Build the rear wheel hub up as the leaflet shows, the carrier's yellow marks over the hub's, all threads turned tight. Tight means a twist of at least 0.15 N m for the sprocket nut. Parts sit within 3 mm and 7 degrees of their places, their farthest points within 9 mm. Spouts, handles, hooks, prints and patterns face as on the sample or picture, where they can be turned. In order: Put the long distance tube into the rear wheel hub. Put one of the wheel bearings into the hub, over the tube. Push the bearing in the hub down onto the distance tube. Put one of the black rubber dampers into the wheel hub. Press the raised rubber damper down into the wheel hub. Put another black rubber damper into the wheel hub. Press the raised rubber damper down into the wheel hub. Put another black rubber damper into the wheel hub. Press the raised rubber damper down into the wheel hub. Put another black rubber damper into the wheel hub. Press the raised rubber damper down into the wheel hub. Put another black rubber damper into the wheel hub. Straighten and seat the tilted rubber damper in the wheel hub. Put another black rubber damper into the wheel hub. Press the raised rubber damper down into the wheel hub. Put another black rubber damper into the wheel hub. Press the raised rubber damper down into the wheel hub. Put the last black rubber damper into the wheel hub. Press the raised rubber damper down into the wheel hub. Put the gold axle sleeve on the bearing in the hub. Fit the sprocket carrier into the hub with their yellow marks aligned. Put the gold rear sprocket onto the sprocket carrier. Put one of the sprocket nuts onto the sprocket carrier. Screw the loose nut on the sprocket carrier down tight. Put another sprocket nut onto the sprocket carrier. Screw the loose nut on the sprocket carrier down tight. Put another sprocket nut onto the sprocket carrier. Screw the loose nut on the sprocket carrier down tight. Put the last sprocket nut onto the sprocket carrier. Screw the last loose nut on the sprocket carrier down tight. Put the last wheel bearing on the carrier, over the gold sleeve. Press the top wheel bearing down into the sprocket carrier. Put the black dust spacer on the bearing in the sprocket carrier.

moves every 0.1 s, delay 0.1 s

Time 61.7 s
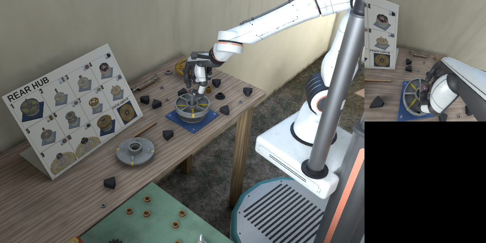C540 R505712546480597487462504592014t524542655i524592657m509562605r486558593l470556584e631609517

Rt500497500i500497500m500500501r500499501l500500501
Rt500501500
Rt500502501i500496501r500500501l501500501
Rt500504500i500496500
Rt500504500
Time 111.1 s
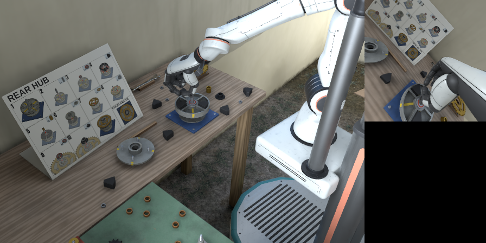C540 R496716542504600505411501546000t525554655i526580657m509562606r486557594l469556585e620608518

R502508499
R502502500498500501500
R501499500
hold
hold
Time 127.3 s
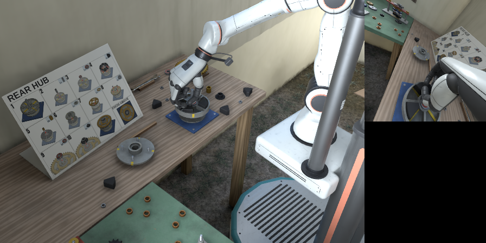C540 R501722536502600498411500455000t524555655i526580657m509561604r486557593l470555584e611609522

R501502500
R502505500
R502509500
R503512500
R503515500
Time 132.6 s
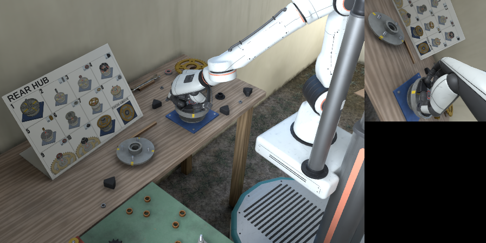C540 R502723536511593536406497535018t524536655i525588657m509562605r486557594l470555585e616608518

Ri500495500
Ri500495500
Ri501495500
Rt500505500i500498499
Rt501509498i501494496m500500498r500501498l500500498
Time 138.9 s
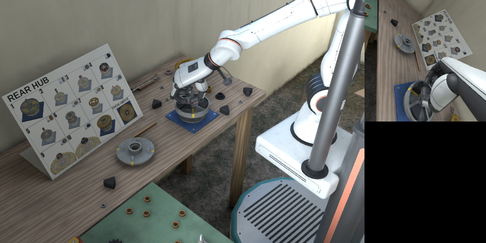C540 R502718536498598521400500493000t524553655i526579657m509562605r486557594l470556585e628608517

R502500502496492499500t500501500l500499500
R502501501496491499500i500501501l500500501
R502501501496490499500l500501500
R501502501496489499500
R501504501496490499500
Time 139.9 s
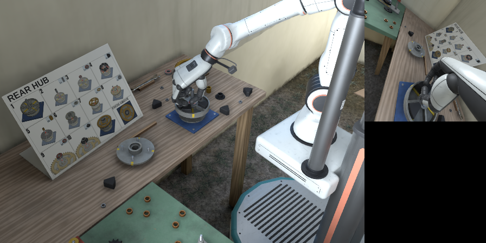C540 R502721536498599510405501468000t525554655i526579657m509562605r486557594l469556585e622608518

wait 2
R501501500
R501503500
R501504500
R501504500499500501500
R501504500
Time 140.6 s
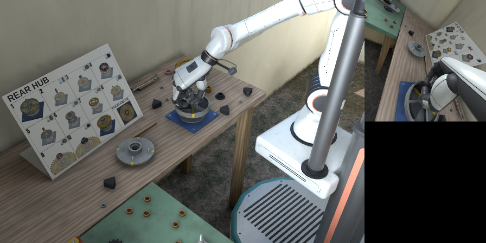C540 R502722536498599510405501468000t525554655i526579657m509562605r486557594l469556585e621608518

R502504500
R503504500
R505505499i499500501
R507505499
R508505499
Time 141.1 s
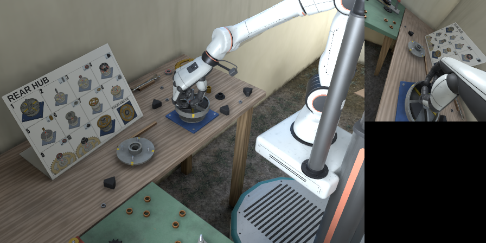C540 R503722536496600509405500468000t524555654i526580656m509562605r486557594l469556585e622608518

R507505499500500499500
hold
Ri500496500
hold
R505505499i500495500
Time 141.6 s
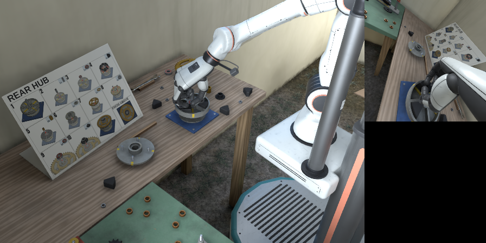C540 R503722536496600509405499469000t524554655i526582657m509562605r486557594l469556585e622608518

R505500499
R504493499i500495500
R503486500i500496499
R501480500i500500499
R501482500i500501499
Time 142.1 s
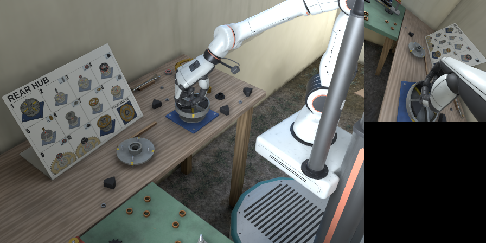C540 R504718535497600509405500468000t524554655i526577657m509562605r486557594l469556585e626608516

R500486501i500502500
R501493501
R501497501
hold
hold
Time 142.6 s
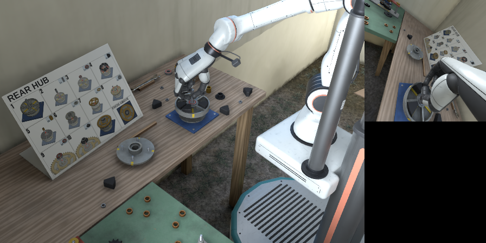C540 R504713535497600509405500468000t524554655i526579657m509562605r486557594l469556585e627608516

R499496500
R497494500
R494504501497500499500
R493518503494500498500
R494523504492500498500
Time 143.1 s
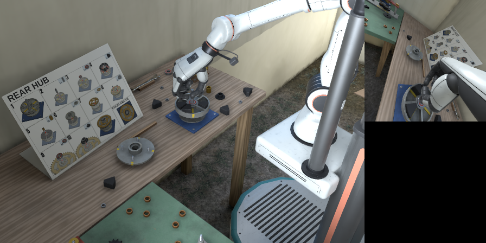C540 R502714535499600506405501468000t524554655i526579657m509562605r486557594l469556585e625608517

R496517503492501498500
R498508501
R500503501499500500500
hold
hold
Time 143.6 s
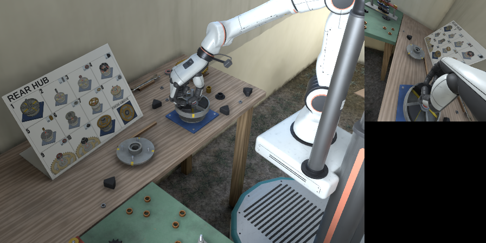C540 R501721536501600498405500468000t524554655i526579657m509562605r486557594l469556585e616608520

hold
R501499500
R501501500
R502505500
R503508500
R502509500
R502508500
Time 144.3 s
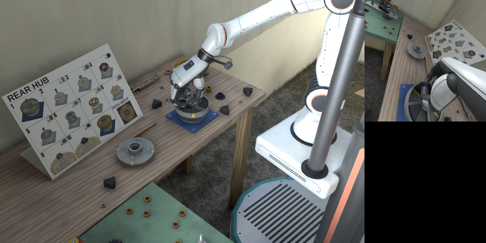C540 R501723536501600498405500468000t524555654i526579657m509562605r486557594l469556585e615608520

R502511500
R502513500t500498501
R502515500t500502500i500497499m500500498r500501498l501500499
R503518500t501506499i501493497m500499495r500500496l501500496
R503519500t502512497i502488495r500500496
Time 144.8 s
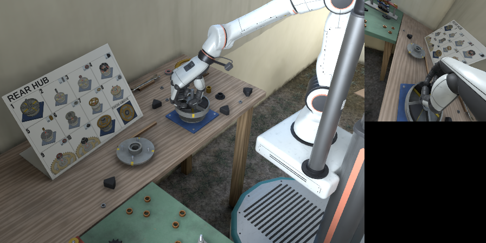C540 R501724536500600498405500469000t525554652i526578654m509562604r486557593l470556584e614608521

R503518500t502519493i503484492m500500495r500500496l501501496
Ri502488495m500500495r500500496l501501496
R500516499t502515496i502490496r500500496
Rt501513496i500492497m500500496r500501496l500501497
Rt501512497i500493498m500500496r499501496l500501497
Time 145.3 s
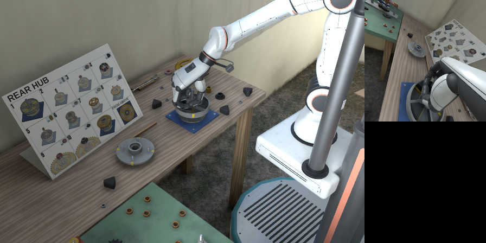C540 R502725536500600497405499469000t525556650i528571651m509561596r487557586l470557578e614608521

R500510500t502511498i501495499m500500498r499500498l500500498
R500502500t501504501i500502502m500500503r500499503l501499502
R499490500499503499500t500494503i498512504m499500510r500502507l500500505
R499474500497507499500t500485503i497519504r500500508l500499504
R496461504495511499500m500501507l500499502
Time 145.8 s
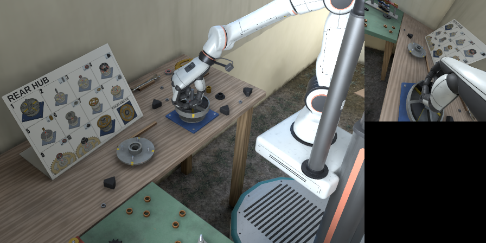C540 R501722536501600496404500471000t525554653i527580655m509561600r486558589l470557579e617608519

R490456508493514499500r500500503l500500502
R480468514492516499500m500500502r500500502l500500502
R470487520492516500500l500500502
R465502525492517501500l501500502
R465511528492517501500l501500502
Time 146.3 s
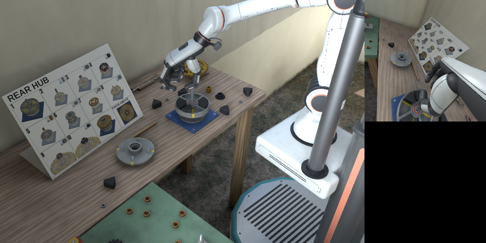C540 R493707541500599483400499496014t525542654i525592656m509562605r486557593l469556582e615608520

R468514531492517502500
R472516534493516503500l500499501
R476519534494517504500
R481525532494517504500
R486530525494516505500
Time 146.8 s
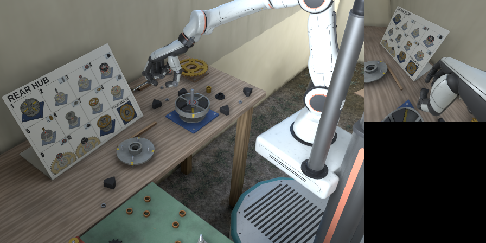C540 R474716558490594469405499530014t525542654i525592656m509562605r486557594l469556584e596612531

R492533516495515505500
R498531508496512504500
R501525504498509503500
R502517502499507502500
hold
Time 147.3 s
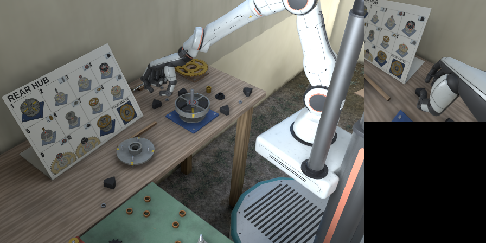C540 R470731564477590464413498550014t525542654i525592656m509561605r486557594l469555584e590615535

hold
hold
hold
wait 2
R502499499
hold
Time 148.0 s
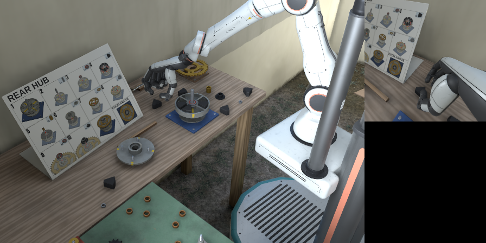C540 R470732564476590465414497552014t525542654i525592656m509561605r486557594l469555584e590615535

hold
hold
R499505497
R497510494
R497514493
R498513494
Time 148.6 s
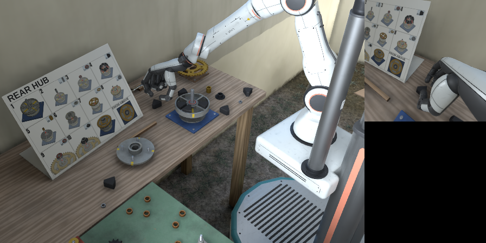C540 R469734563476590464414497552014t525542654i525592656m509561605r486557594l469555584e588616535

R500511497
R501508499
hold
hold
hold
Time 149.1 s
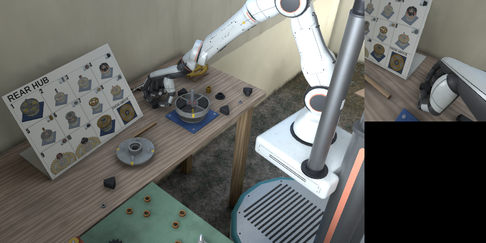C540 R468740561476590465414497552014t525542654i525592656m509561605r486557594l469555584e585617536

R501499500t500503500i500497500
Rt499505500i500495500
Rt500501500i500499500
Rt500501500i500499499
Rt501503498i501496497m500500496r500501497l501501497
Rt501506498i501494497r500500496l501501496
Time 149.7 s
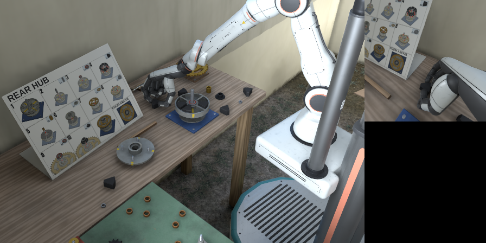C540 R468740561476590465414497552011t525543654i525590656m509561604r486557593l470556584e585617536

Rm500500495r500500496
Rt500506498i500494498m500500495r500500496l501501496
Ri501494498r500500496
Rt500506498m500500496r499500496l500501497
Rt501507498i501494498m500500496r499501496l500501497
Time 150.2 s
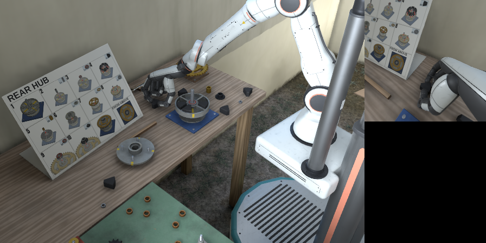C540 R468740561476590465414497552010t525544654i525589656m509562596r486557586l470557578e585617536

R501497500500499500500m500500496r500501496l500501497
R501488500500496500500i501493498m500500496r500501496l500501497
R502478500500493500500m500501497r500501497l500501497
R506473501500488500500
R511472502500484500500m500502498r499502498
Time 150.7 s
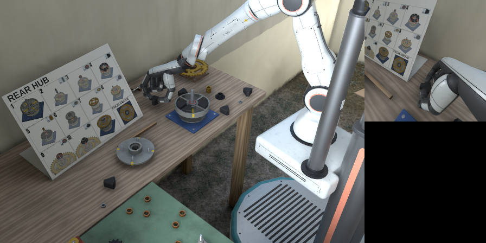C540 R469732561480590462409497542010t525545654i525589656m509562591r486558581l469559573e588616536

R518475503499482500500
R523478503499481500500
R527484502499481500500r500502499
R527487501499482500500
R528488498499482499500
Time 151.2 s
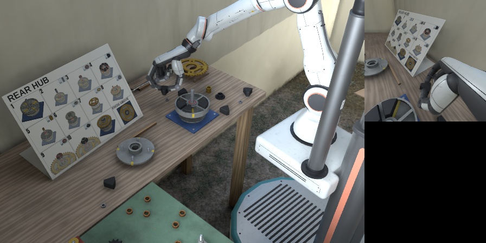C540 R480723562491590458401496513011t525545654i525589656m509564589r486560579l469559572e592615538

R528487495499481499500
R527487492499481499500
R526488489498482499500
R526490487498482499500
R524494488499483499500
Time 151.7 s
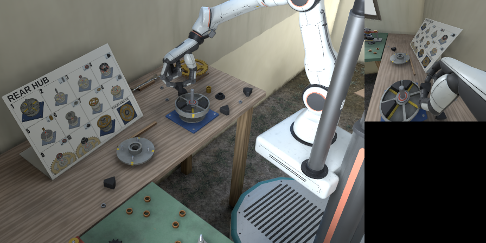C540 R495716558506590457402497479011t525545654i525589656m509564589r486561579l469559572e595614539

R517501491499486499500
R510507494499489499500
R505507497
R502503498
R501499499499499500500
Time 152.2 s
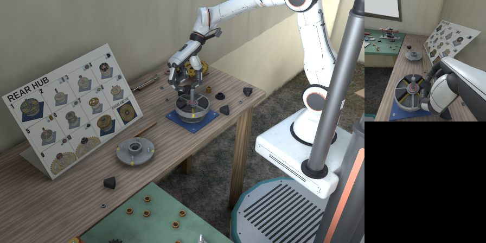C540 R502718555515590459408497462011t525545654i525589656m509564589r486561579l469559572e593615540

hold
hold
R501504500
R501508499
R501510499
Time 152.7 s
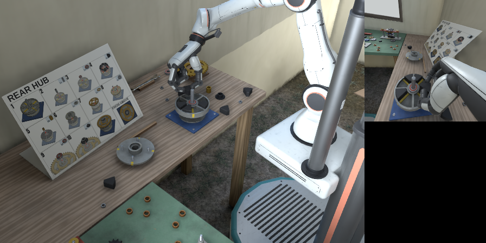C540 R502720555515590458408497461011t525545654i525589656m509564589r486561579l469559572e592616541

R501508499500501501500
R502507500
R502506500t501505498i501495499
Rt500502499i500498499
R501501500501500500500t500499500i500501500
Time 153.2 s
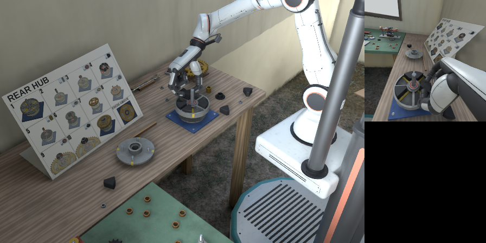C540 R502724554514590458408496462011t525544654i525589657m509564589r486561579l469559572e591616542

Rt500499500
Rt500498500i500502500
hold
hold
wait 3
R502495499504500503500m500498507r500498506l501497504
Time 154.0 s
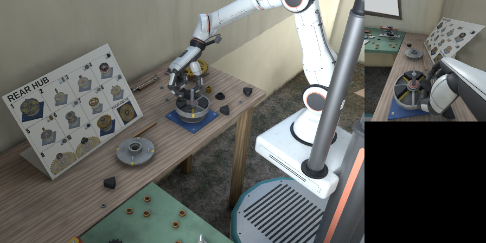C540 R502724555514590459408497462015t525542654i525592656m509564589r486561579l469559572e591616542

R502491498508501506500t500504500i500497500m500498516r500496515l501496512
R503489497510501507500t499506500i500495500
R503491498511501508500t499504500i500495500
R503493499511501508500t500499500i501495500
R502494501511501508500t500497500i501495500
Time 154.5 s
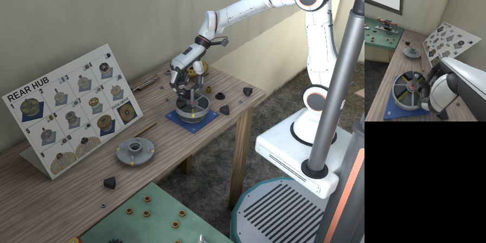C540 R502720555501597475408492462007t524546654i525586657m509562605r486557594l470555584e602611533

R502496502511501508500i500495500
R502497502511501507500i500495500
R501498501507501504500t501506498i501496498r500500499
R501500501502500502500t501516494i502488493m500500496r500500496l501501497
R501504501t500506500i500499500m500500501r500501500l501500500
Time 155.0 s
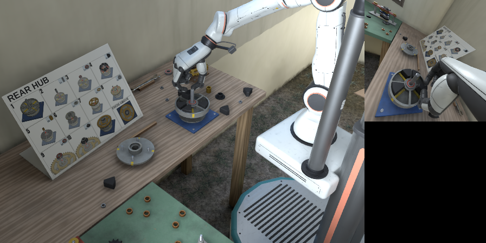C540 R502719556492599490408488462003t525546654i526580656m509562605r486557594l470555584e609609527

R502508500t499502502r500500501l500500501
R502510500t500499503
R502510500t500498501i500501501
R502514499t501506498i501493498m500500497r500500498l501500498
R502516498500500499500t502513494i502487494m500499495r500500496l501501496
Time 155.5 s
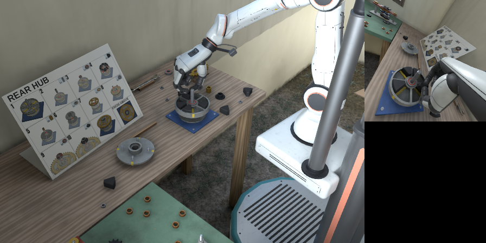C540 R502722557490599489408487462000t524552653i527577654m509562605r486557594l470556584e607609528

R502516498501500497500t502515494i502486494r500500496
R500514498502500496500t502511497i502491497m500500495r500500496l501501496
R499516497502500495500t501509498i500493498m500500495r500500496l501501497
R499517497502499495500t501508499i498496499m500500496r500501496l500501497
R499517498502499496500t502507500i499497500m500500496r500501496l500501497
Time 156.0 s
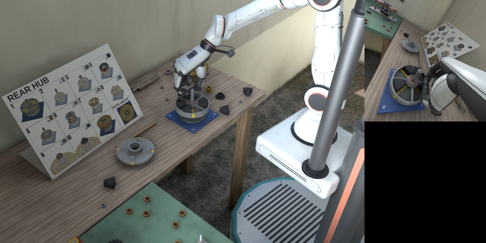C540 R502725556496600492408493462000t524556650i528571651m509561596r486557586l470557578e606610529

Rm500500496r500501496l500501497
Rt502507500m500500496r500501496l500501497
Rm500501497r499501496l500501497
R501513499t502506500i500497501
R501506499t501503501i499501502m500500502r500500502l501499501
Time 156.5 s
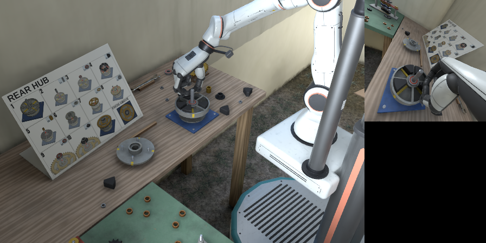C540 R502725556498600493408495462000t524556650i528571651m509562591r486558581l469559573e606610528

R502497500499500499500t501498503i498507504m500497506r500499509l501498505
R506485502497499498500t500489504i497517505m500500509r500499507l501497509
R513476506495499498500t500485503i497518503m500500507l500498505
R527484512492499497500m500500505r500500503l500499502
R540497516490498495500m499500503l500500503
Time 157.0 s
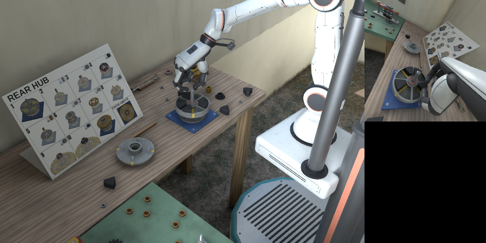C540 R508718558501599486408496461012t524543654i524591657m509560601r486557589l469556581e608609528

R546508512489497494500i500501500m499501504r500500503
R546512503489497494500r500500503
R542513491489497494500r500500503l501500502
R538512482490497494500m500501501
R530512480492498494500
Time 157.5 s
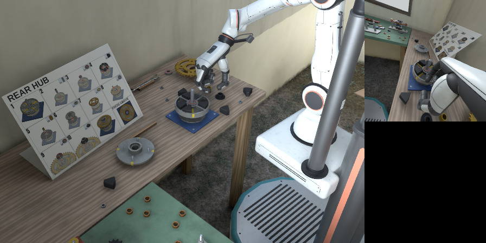C540 R531723557510594468410495457015t524541655i524592657m509561605r486557594l470556585e610610530

R524513482493498495500
R515513488494498496500
R509513493496499497500
R504508497498499498500
hold
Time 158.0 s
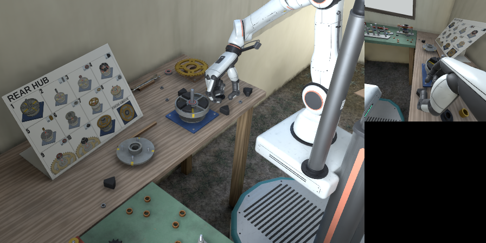C540 R539729551516590460410496456015t524541655i524592657m509562605r486557594l470556585e609610532

hold
R502507498500501500500
R503514497500502500500
R503518497500502500500
R502517498500502501500
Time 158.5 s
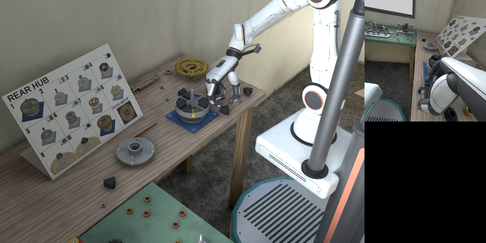C540 R540734550515590459410496457014t524541655i525590656m509562605r486557594l470556585e607611535

R501516498
R500515498t500503500i499498501
R499512498t500505500i499496500
Ri500495500
Rt500499500i499500500
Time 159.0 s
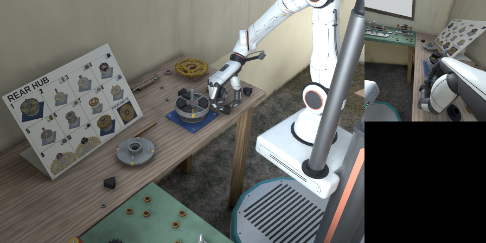C540 R541739549510590459409491459009t524544655i526585656m509562605r486557594l470556585e606611537

Rt500502499i500499499m500500499r500500499l500500499
Rt500505498i500497498m500500496r500500496l500500496
Rt501508497i501495497m500500495l501500496
Rm500500495r500500496l501501496
Rm500500496r500500496l501501496
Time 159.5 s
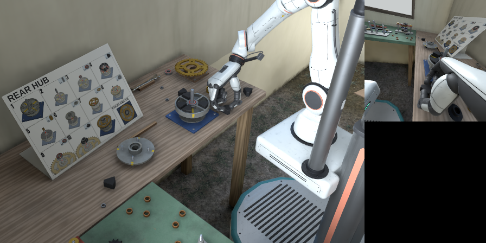C540 R540739549512590459409493459009t525543654i526584656m509562600r486557590l470556581e606611537

Rm500500496r500500496
Rm500500496r500501496l500501497
R497500499m500500496r500501496l500501497
R497491499501498496500m500500496r500501496l500501497
R496480499501495497500m500500496r499501496l500501497
